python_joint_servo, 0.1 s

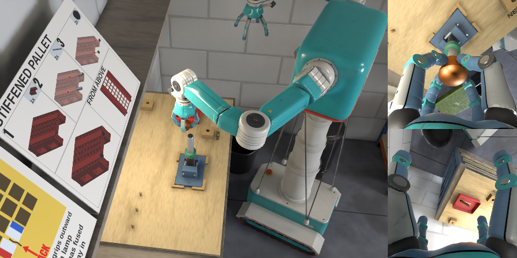R joints 94 34 -62 100 100 -100 -3, 391 -47 360, 0 0 -100, 0 100 0, 126, tips 0 -73 123, 72 0 123, 0 72 123, -72 0 123. L joints 35 89 -28 99 -88 94 -50, 400 514 272, 1 1 -100, 35 -94 0, 25, tips 0 18 123, 17 0 122, 0 -21 123, -21 0 123. Torso joints 531. Base. Camera -128 1389 1388, 33 -58 -74, -87 -49 0
right.servo_j([1.634, 0.590, -1.087, 1.749, 1.746, -1.751, -0.051])
right.gripper.move(0.126)
right.move_thumb(0.000, -0.073, 0.123)
right.move_index(0.072, 0.000, 0.123)
right.move_middle(0.000, 0.072, 0.123)
right.move_ring(-0.072, 0.000, 0.123)
left.servo_j([0.605, 1.549, -0.489, 1.735, -1.538, 1.638, -0.867])
left.gripper.move(0.025)
left.move_thumb(0.000, 0.018, 0.123)
left.move_index(0.017, 0.000, 0.122)
left.move_middle(0.000, -0.021, 0.123)
left.move_ring(-0.021, 0.000, 0.123)
torso.move(0.531)
base.move(0.000, 0.000, 0.000)

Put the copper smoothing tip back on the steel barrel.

left.servo_j([0.477, 1.697, -0.423, 1.791, -1.423, 1.556, -0.911])
left.gripper.move(0.010)
left.move_thumb(0.000, -0.013, 0.101)
left.move_index(-0.021, 0.000, 0.091)
left.move_middle(-0.001, 0.021, 0.088)
left.move_ring(0.021, 0.000, 0.087)
